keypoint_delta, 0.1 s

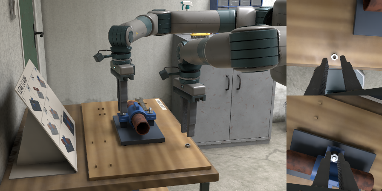R -77 442 1315, 0 100 0, -34 0 94, 16. L 141 473 1177, 0 100 0, -38 -1 92, 29. Base. Camera 1342, 0 29 96, 100 1 0

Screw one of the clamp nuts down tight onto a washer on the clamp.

R500503500494501516505501485 L500500500 B500500500
